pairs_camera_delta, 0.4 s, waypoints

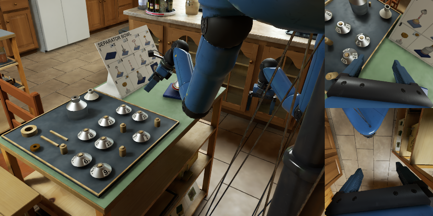R 473 7 1338, -2 86 51, -93 -20 31, 94. L -59 -110 1271, -60 62 50, 16 -52 84, 82. Base. Camera 1579, 2 -85 -53

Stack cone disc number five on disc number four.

R: position x=+0 y=+0 z=+0 | L: position x=-124 y=+79 z=-28 rotation rx=-0.4 ry=-7.5 rz=-7.9 | base forward=+0 left=+0 turn_left=+0.0
